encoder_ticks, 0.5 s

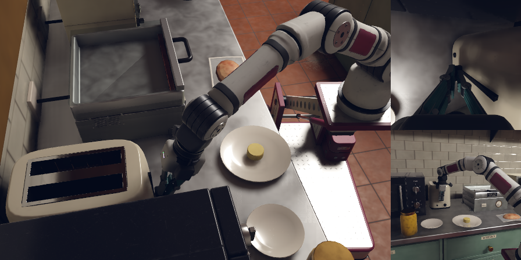R joints 58 50 10 55 -21 57 -53, 623 -627 116, 7 -37 -93, 14 -92 38, 4. Torso joints 496. Camera 1100 -551 881, -65 0 -76, 0 100 -1
2705,2613,2166,2676,1806,2697,1450,4,496

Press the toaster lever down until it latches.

2705,2594,2169,2659,1814,2732,1441,7,496
